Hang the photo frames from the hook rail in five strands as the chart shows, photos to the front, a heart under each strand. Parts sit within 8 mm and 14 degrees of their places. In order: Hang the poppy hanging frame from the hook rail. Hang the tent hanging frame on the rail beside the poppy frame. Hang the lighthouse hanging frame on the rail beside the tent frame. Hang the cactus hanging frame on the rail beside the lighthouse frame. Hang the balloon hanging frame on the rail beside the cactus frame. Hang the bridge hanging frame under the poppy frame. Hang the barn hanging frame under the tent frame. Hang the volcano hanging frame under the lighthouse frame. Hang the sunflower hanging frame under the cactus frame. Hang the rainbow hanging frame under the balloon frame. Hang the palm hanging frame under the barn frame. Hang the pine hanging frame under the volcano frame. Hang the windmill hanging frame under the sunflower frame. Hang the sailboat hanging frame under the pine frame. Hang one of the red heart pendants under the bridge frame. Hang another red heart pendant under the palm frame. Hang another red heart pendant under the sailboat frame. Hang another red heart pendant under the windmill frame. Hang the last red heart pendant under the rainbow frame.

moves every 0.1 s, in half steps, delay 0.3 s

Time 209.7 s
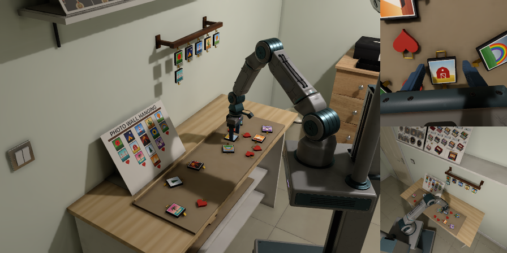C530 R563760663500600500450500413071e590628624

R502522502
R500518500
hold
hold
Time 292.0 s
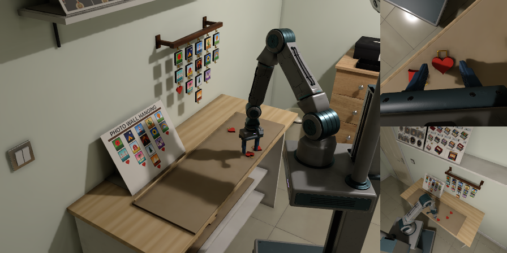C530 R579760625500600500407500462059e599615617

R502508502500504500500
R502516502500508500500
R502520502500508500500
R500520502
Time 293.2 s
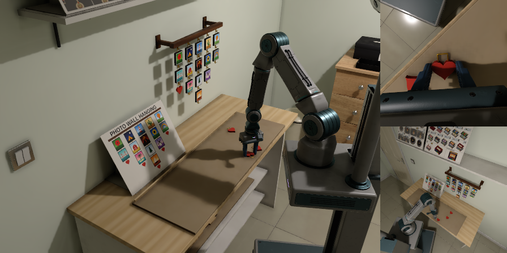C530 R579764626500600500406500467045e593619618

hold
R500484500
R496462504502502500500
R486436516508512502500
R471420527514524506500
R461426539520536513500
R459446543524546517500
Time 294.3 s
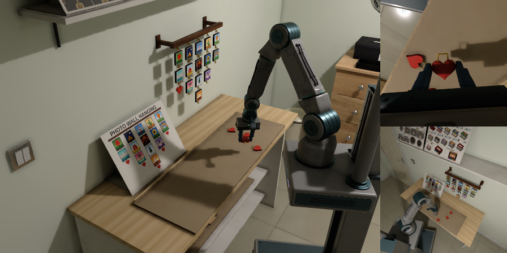C530 R572746633493599514401495491045e598606605

R449466553521564547500
R446466557519568557500e459516467
R442466559512566564500e478514495
R442468557504562568500
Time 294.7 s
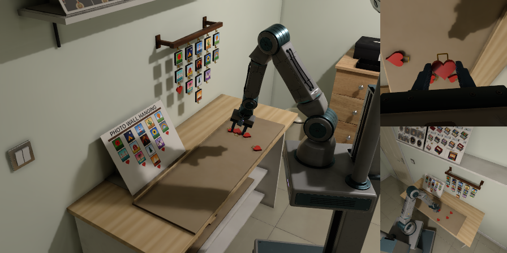C530 R562739643482592536409470530045e584605587

R441470554498556574500
R441470552492548578500
R439472552486540580500
R439472552480534583500
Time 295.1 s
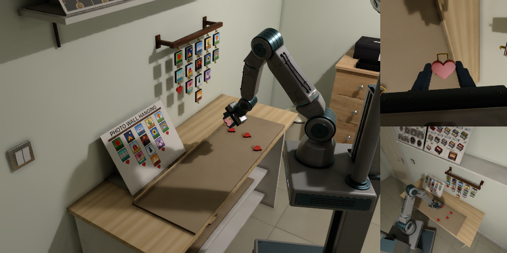C530 R550732654466576555455435561045e578608584

R437472550476526585500
R435470548472518585500
R431470548466510585500
R429468550464504585500
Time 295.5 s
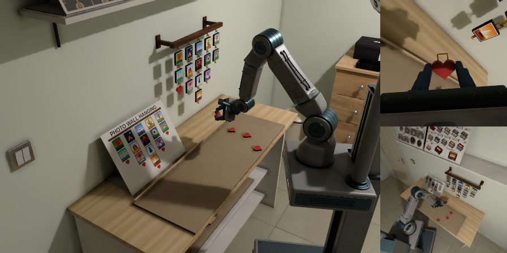C530 R537726666446555564517434573045e582612598

R425468554468498571500
R423468556477494551500
R437474544487494528500
R457482527
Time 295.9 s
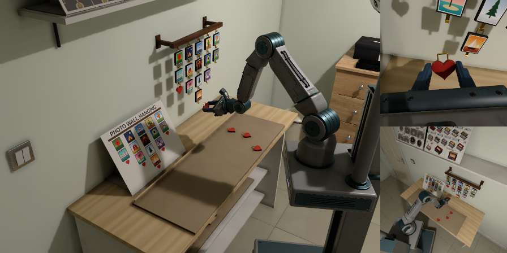C530 R523719676426529560555476580045e588621616

R478490511498498500500
hold
R500500500500500500500
hold
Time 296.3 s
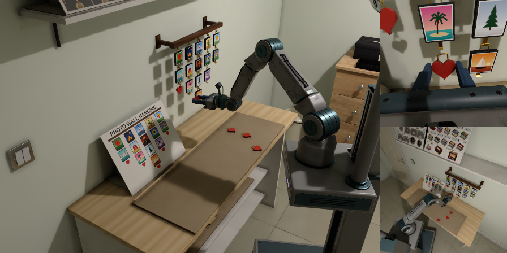C530 R510714686418517555556499583045e590628623

hold
hold
hold
R490498504
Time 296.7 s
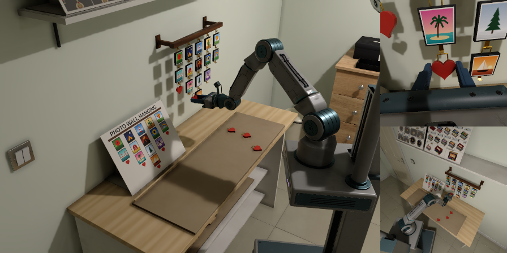C530 R509713686418517555556499583045e590628623

R482494508
R480494509
R484496510
R488502508502500502500
R490506508504500504500
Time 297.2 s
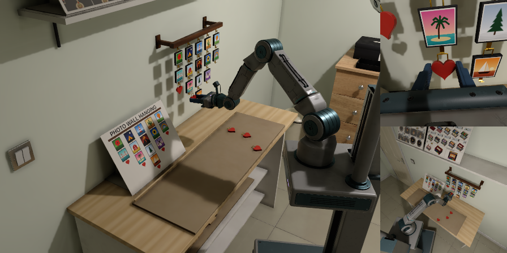C530 R507713687418517555556499583045e589628623

R492510506506500508500
R494510506510500512500
R494508504510500514500
R496506504510500514500
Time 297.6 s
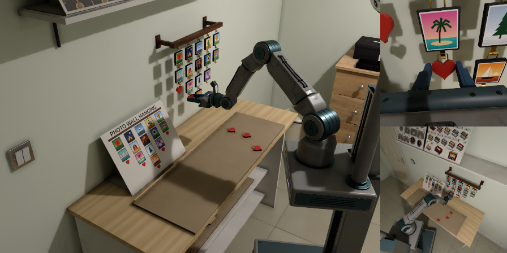C530 R504713689418515555556499583045e588630624

R498502502
hold
hold
hold
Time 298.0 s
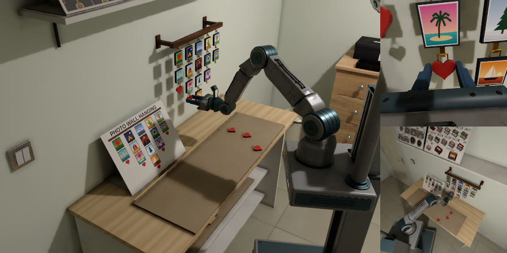C530 R503715690417504556556499583045e586637627

R500500500500500500514
hold
hold
hold
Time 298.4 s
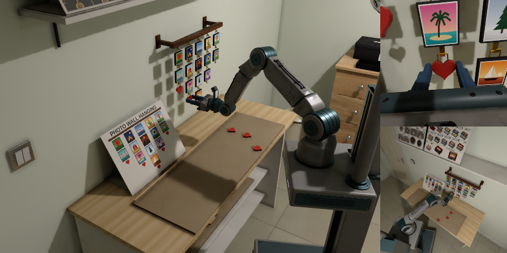C530 R503715690417503556556499583045e585638628

R502500498
R514500490
R533500479
R561504464496502496500
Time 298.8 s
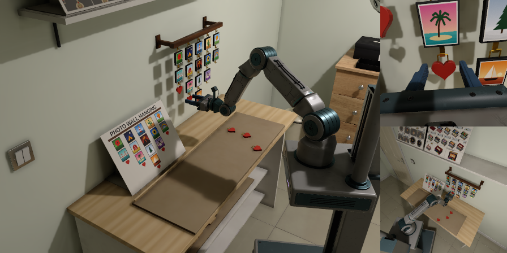C530 R503715690417502556556499583059e585638628

R587512448492504490500
R606522439481510473500
R618534435469514455500
R624542431462516441500
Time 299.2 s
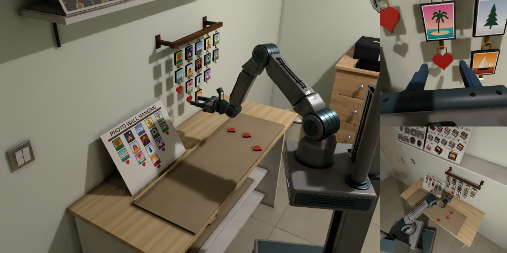C530 R512716684418505557557499582059e588634627

R628550431456516435500
R628554429454512433500
R630556429452506433500
R630558427448502435500
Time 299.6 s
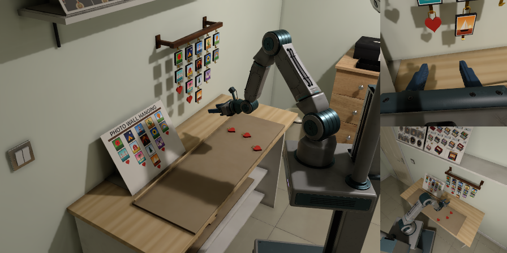C530 R537723671432544559564497577059e595617617

R630560427444502436500
R624566427442500440500
R616572431441500446500
R597580445455502461500
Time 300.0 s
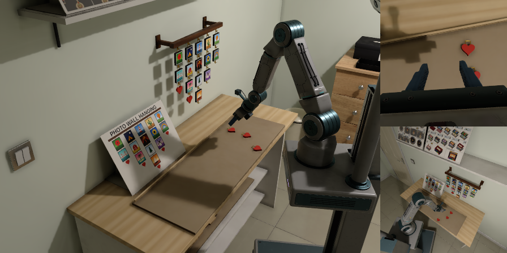C530 R564735656465586537565493576059e603604605

R571584460473502475500
R539572475486500488500
R516550490
R504524498
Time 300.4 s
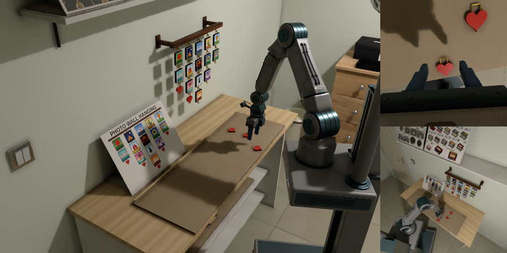C530 R586751643497600504564499577059e610609615

hold
hold
hold
R502500498500494500500
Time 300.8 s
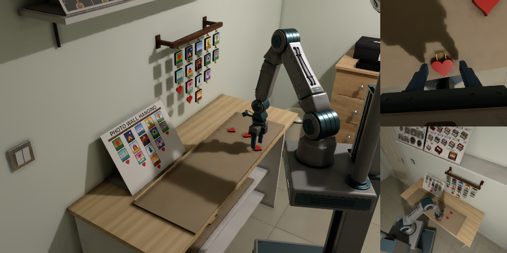C530 R590760641500600500564500577059e606617622

R502502494500490500500
R502512494500490500500
R502522496500492500500
R500522500500494500500
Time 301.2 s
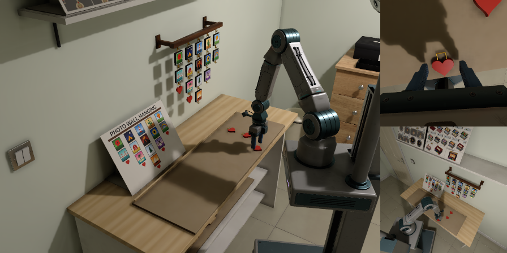C530 R590760640500600500562500579059e606617622

R500516500
hold
hold
hold
